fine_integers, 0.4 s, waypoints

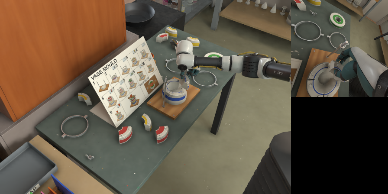R 280 -698 139, 24 3 -97, -89 -39 -24, 24, tips 15 27 124, 24 66 125, 6 66 125, -10 43 56, -22 42 51. Base. Camera 665 375 1148, -11 -68 -72, -99 15 0
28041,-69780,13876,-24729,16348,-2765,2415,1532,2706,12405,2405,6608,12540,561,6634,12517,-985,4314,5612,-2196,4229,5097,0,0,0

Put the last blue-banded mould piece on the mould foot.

28150,-69685,12836,-24496,16539,-2528,1040,1726,4569,11825,2244,5497,12200,605,5775,12198,-1001,4295,5603,-2162,4230,5087,0,47,-7
